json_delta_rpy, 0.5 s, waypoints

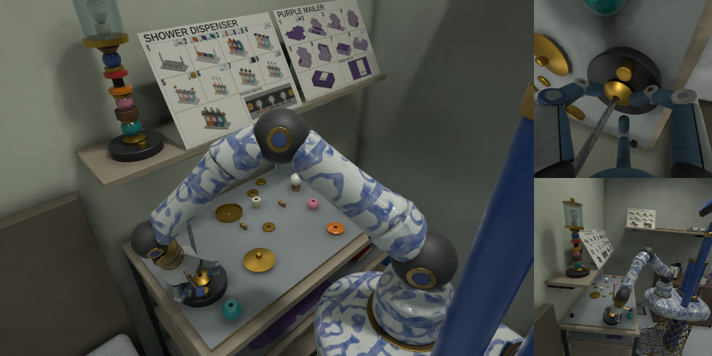R 485 258 61, 20 -36 -91, 55 81 -20, 47, tips 0 -37 138, 16 9 128, -32 20 137. Base. Camera -98 485 734, 65 -54 -54, -66 -75 -5

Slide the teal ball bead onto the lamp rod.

{"arm": {"position": {"x": 0.5, "y": -0.1, "z": 7.2}, "grip": 0.50, "thumb": {"thumb_x": 0.0, "thumb_y": -6.7, "thumb_z": 9.1}, "index": {"index_x": 20.9, "index_y": 12.0, "index_z": 17.7}, "middle": {"middle_x": -5.3, "middle_y": 1.5, "middle_z": 9.2}}, "base": {"forward": 0.1, "left": -0.1, "turn_left": 0.0}}
